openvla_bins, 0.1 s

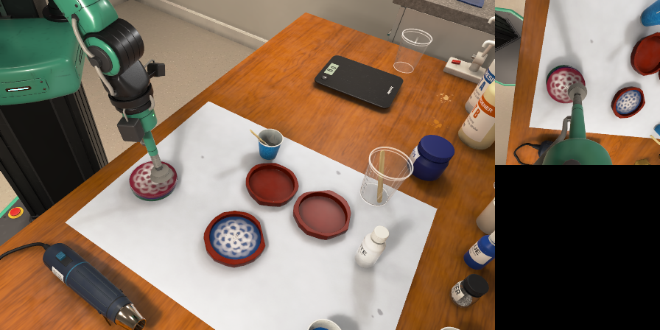R -171 20 728, 9 70 71, 98 8 -20, 40. Camera 615, 6 -66 -75

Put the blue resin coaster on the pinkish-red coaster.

144 136 121 129 128 131 255
